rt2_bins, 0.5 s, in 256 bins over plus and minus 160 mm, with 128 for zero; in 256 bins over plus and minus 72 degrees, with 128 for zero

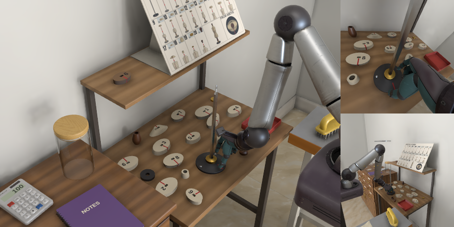R 476 33 41, 24 25 -94, 71 -71 -1, 44, tips 15 7 124, 15 90 126, 6 43 74, -10 40 66, -21 39 60. Base. Camera -146 976 1070, 54 -59 -60, -74 -67 0

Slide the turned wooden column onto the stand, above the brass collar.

0 85 141 144 128 127 161 217 128 137 127 128 117 127 128 128 127 128 128 127 128 128 127 128 128 128
